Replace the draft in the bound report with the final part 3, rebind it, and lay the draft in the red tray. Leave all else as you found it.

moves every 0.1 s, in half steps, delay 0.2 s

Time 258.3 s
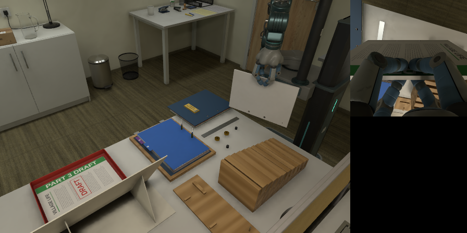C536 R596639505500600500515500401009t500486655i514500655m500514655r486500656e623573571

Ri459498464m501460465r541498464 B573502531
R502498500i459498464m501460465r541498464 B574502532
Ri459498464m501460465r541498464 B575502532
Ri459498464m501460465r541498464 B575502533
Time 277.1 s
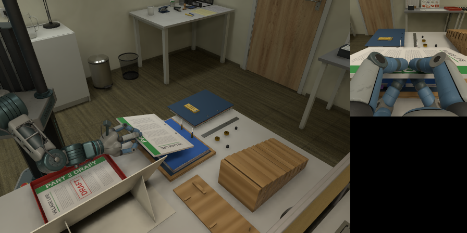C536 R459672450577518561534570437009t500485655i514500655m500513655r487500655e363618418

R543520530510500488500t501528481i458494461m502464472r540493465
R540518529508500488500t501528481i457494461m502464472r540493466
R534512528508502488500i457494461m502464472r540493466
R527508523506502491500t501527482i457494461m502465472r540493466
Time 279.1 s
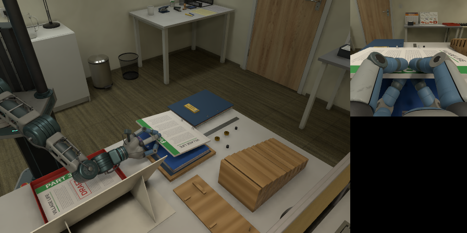C536 R477685464579501562543571444009t500485655i514500655m500514655r487500655e376649430

Rt501528481i457493460m502466474r539493467
Ri457493460m502466474r539493467
R498498500t501528481i457493460m502466474r539493467
Rt501528481i457493459m502466474r539492467
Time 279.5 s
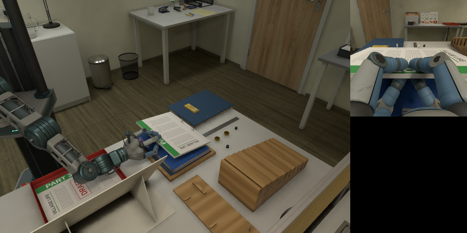C536 R477687464579501562543571444009t500485655i514500655m500514655r487500655e376650431

Rt501528481i457493459m502466474r539492467
R500500500t501528481i457493459m502466474r539492467
R500504502t501528481i457493459m503466474r539492467
R498508502t501528481i457493459m503466474r539492467
R496512503t501528481i457493460m503466474r539492467
R498514502500500502500t501528481i457493459m503466474r539492467
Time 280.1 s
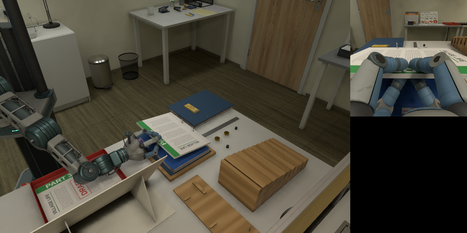C536 R477688464579501562543571444009t500485655i514500655m500514655r487500655e376652431

R500514502497500505500t501528481i457493459m503466474r539492467
R502512500490500512500t501528480i457493459m503466474r539492467
R502512502483500520500t501528481i457493460m503466475r539492467e506424491
R503510504481500526500t501528480i457493459m503466474r539492467e507412495
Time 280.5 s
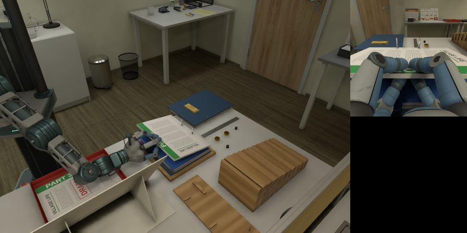C536 R477692464579505562541571443009t500485655i514500655m500514655r487500655e376653432

R500510502479500529500t501529479i457493459m503466474r539492467e504414501
R498512502477498529500t501529480i457493459m503466474r539492467
R500512502477498529500t501527481i458493461m503466474r540492466
R500510502481500526500t501526483i458493461m503465473r540492465
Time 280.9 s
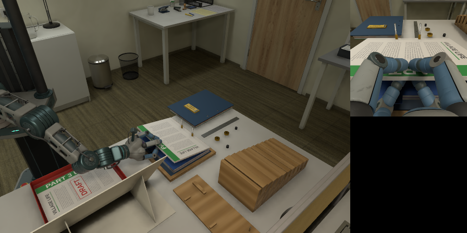C536 R477695464576527559529568433009t500486655i514500655m500514655r486500656e378638430

R500510500484500521500t501525484i459493462m502464472r541492464
R500510500489500516500t501525484i459493462m502463471r542492463
Rt501525484i459493462m502463471r542493463
Rt501525484i459493462m502462470r543493462
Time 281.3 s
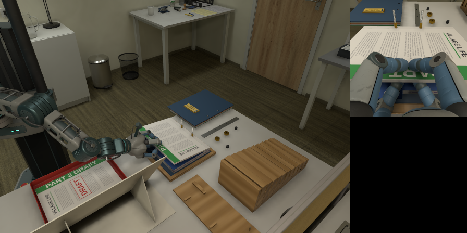C536 R477696464571543556520563425011t500486654i513500654m500516657r484500657e379626432

Rt501524484i459493462m502462470r543493462
Ri459493463m502462470r543493462
R501512504492500512500t500515492i472495480m502475484r529495480
R505512505491500514500t500503499i495499498m500495498r505499498
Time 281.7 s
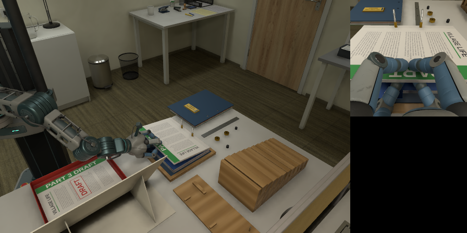C536 R477695464571543556520563425011t500486654i513500654m500516657r484500657e379626433

R508508509489500516500t500498500i502500500m500502500r498500500
R510504508489500516500t500496500i504500500m500503499r497500499
R510498508491500514500t500498500i502500500m500499498r501500498
R505498507492500512500t500497501i503500501m500500499r500500499
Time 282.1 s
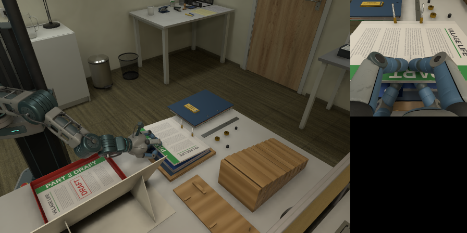C536 R477697464569549554517562423015t500486654i514500654m500520658r481500658e379624434

R500496500492500510500t500488502i512500502m500510500r490500500
R495496497492500510500t500484502i516500502m500512499r488500499
R491496494494500509500t500485502i516500502m500513499r487500499
R486496491494500509500t500494501i508500501m500510499r490500499
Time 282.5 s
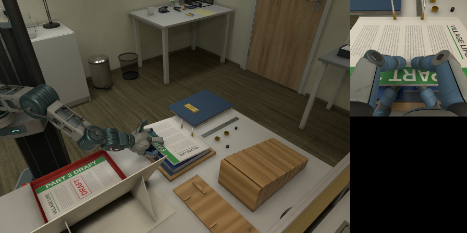C536 R478696465565556551513558420028t500478656i521500655m500525658r476500658e381620436

R488498488493500507500t500498501m500508500r492500499
R488500492493500507500i501500501
R488500492493500507500r496500500
R488502490495500507500m500502501r498500501
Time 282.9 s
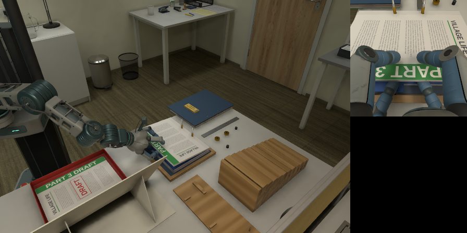C536 R476696464562562549510555417050t500467657i532500657m500536657r465500656e380616437

R488502490497500507500m500501501
R488502490497500505500r500500502
R488500492497500505500m500497500
R493498493m500496500r499500502
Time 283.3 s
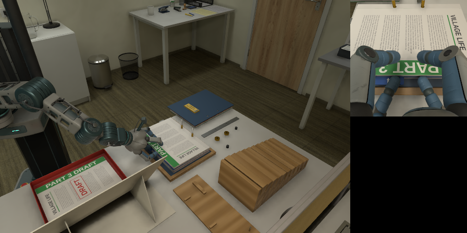C536 R474696462559566547507553416052t500467658i533500658m500538657r465500656e379613437

R495494495500500500500m500496500
R490488492502500498500
R484478489503500493500t500491500i508500500m500507500r491500501
R479470484508500488500r494500500
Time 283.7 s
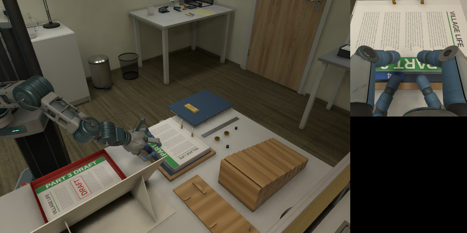C536 R472696460558567546506553415048t500467658i533500658m500534657r465500658e378611436

R476462480513500485500t500493500
R473454479517500480500r499500499
R474452481518500476500
R477458484518498478500
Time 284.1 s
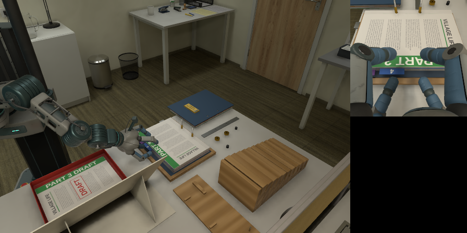C536 R467689457564559550510557419063t500459658i541500658m500541657r459500658e373609432

R481466487515498483500
R488476490510500488500
R493486495507500493500
R498494498503500495500
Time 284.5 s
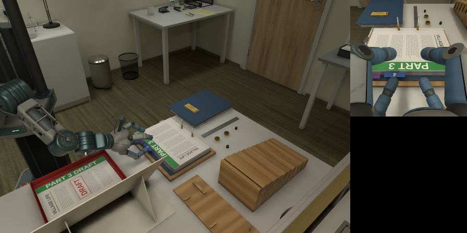C536 R463680453571544555519564425064t500459658i541500658m500541657r459500657e367609425

hold
hold
hold
Re494504501
R500498500e492508502
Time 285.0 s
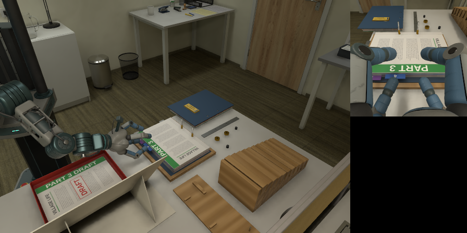C536 R463679453572540556521565427064t500459658i541500658m500541657r459500657e366609424

Re492510502
Re493510503
Re491510504
Re491514504
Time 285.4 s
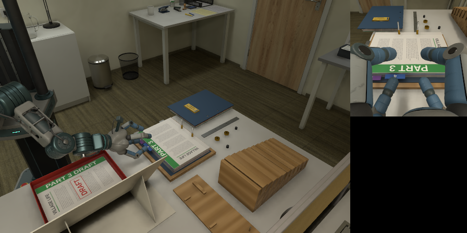C536 R463679453572540556521565427064t500459658i541500658m500541657r459500657e365611424

Re491514504
Re491516504
R500500500e491516504
Re493514503
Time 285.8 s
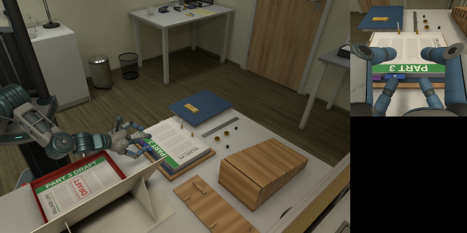C536 R463679453572540556521565427064t500459658i541500658m500541657r459500657e363613425

R500500500e493512503
Re496512501
hold
hold
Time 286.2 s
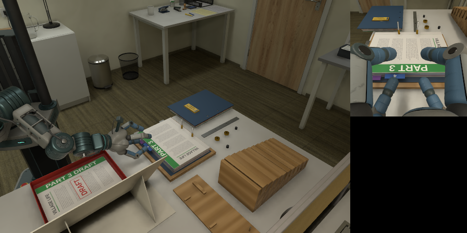C536 R463679453572540556521565427064t500459658i541500658m500541657r459500657e361616426

hold
hold
hold
B497500497
B490500491
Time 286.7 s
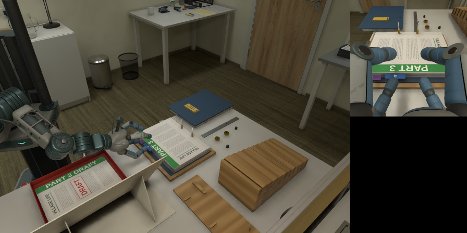C536 R463679453572540556521565427064t500459658i541500658m500541657r459500657e361617426

B482500483
B475501475
R498500498 B468501468
B461501463
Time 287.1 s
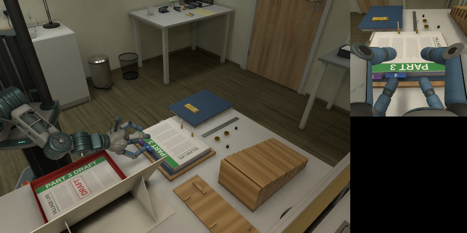C536 R461679453573540555519565426064t500459658i541500658m500541657r459500657e358617428

B454502458
B448502451
R500500498 B443503447
R500500500 B439503443
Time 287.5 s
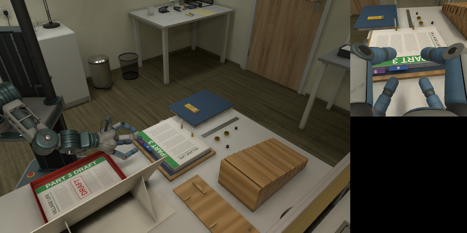C536 R452679451579540546511565425064t500459658i541500658m500541657r459500657e347617438

B435504440
B432504438
B430504436
B429504435
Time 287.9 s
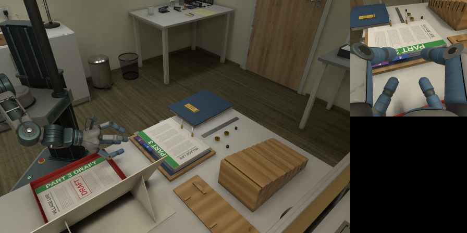C536 R438679450586540532498565424064t500459658i541500658m500541657r459500657e333617456

R500500500 B429505433
B429505433
B430504436
B432504440
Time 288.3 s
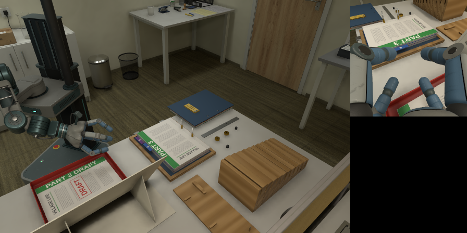C536 R423679453590540514482565426064t500459658i541500658m500541657r459500657e321617479

B436504440
B439504443
B443503448
B449503454
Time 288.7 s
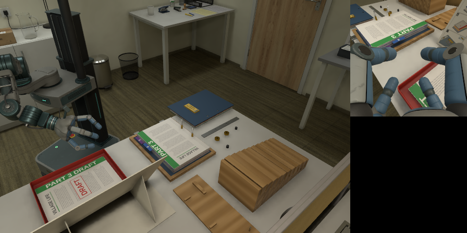C536 R409679459591540496468565430064t500459658i541500658m500541657r459500657e314617504

R502500500 B455502459
B461502465
R502500502 B467502471
B474501477
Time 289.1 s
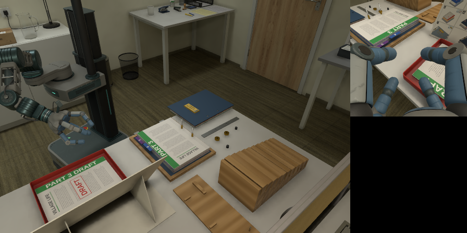C536 R399679465590540482458565436064t500459658i541500658m500541657r459500657e311617524

B482501485
R504500501 B490501492
hold
B495501497
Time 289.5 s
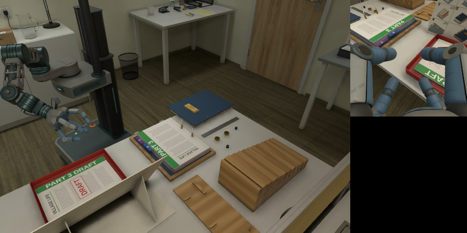C536 R395679469588540476454565439064t500459658i541500658m500541657r459500657e312617535

B489501495
B481501495
B475501498
B468501499
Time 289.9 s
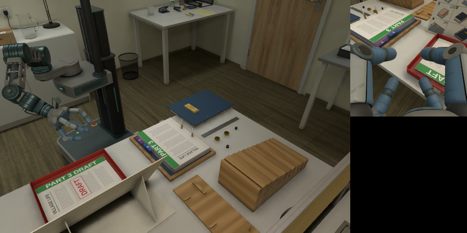C536 R395679470588540475453565440064t500459658i541500658m500541657r459500657e313617537

B462501499
B456500498
R500500500 B450500497
B445500495
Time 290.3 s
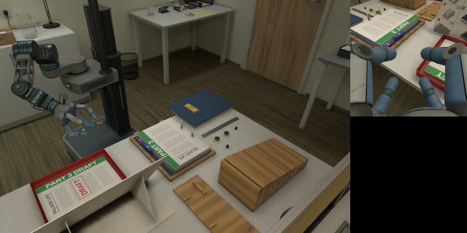C536 R401679478587540473452565441064t500459658i541500658m500541657r459500657e320617547

B441500493
B437500493
B434500491
B432500490
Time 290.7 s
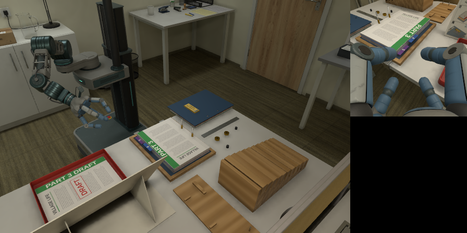C536 R414679493587540471451565442064t500459658i541500658m500541657r459500657e335617563

B430500489
B428500489
B427500488
B427500487
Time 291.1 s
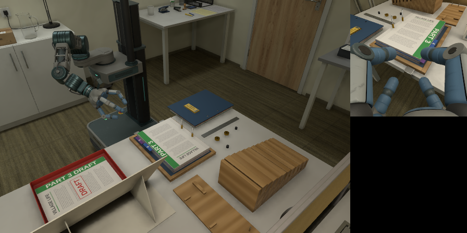C536 R431679511586540468449565444064t500459658i541500658m500541657r459500657e355617583

B429501486
B430501487
B432500489
B435500490
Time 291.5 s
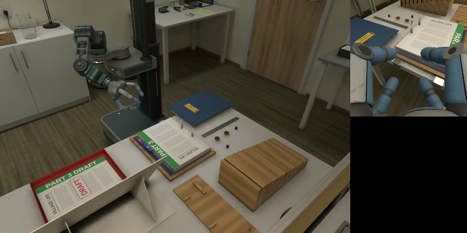C536 R450679529584540465446565446064t500459658i541500658m500541657r459500657e375617605

B439500488
B443501488
B447501490
B452500492
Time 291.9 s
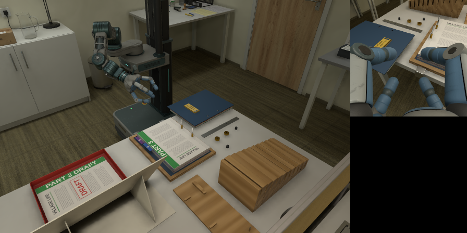C536 R467679545583540462445565447064t500459658i541500658m500541657r459500657e395617623

B458500494
B464500493
B471500494
B477500496
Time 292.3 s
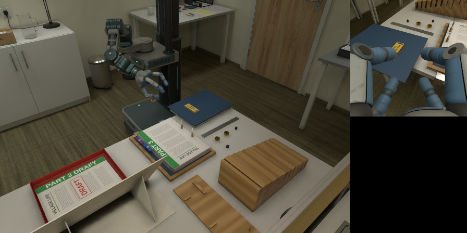C536 R481679558582540460443565449064t500459658i541500658m500541657r459500657e412617639

B484500497
B491500498
hold
hold
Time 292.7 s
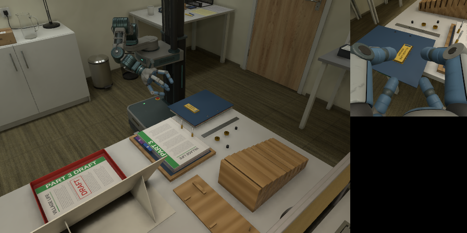C536 R486679562582540459443565450064t500459658i541500658m500541657r459500657e417617643

hold
hold
R507502505500502500500
R517504513500506498500
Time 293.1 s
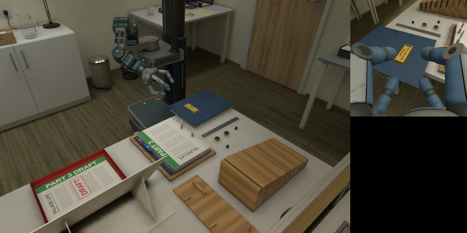C536 R486679563582540459443565450064t500459658i541500658m500541657r459500657e418617643

R532510526497512496500
R544516536497518494500
R553522553495524493500
R556528567495528493500
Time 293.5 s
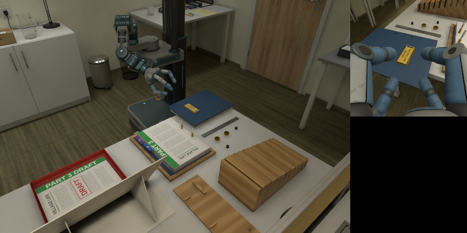C536 R491680566580538454441565453064t500459658i541500658m500541657r459500657e420615645

R550532578493532493500
R540532580493532493500
R527528574493528493500
R516522564495524493500
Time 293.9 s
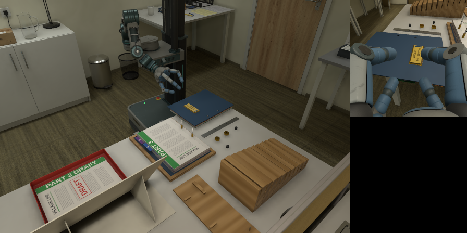C536 R501686580570532437436567462064t500459658i541500658m500541657r459500657e431608652

R509516545495518497500
R506510529496510499500
R503504514498506498500
hold
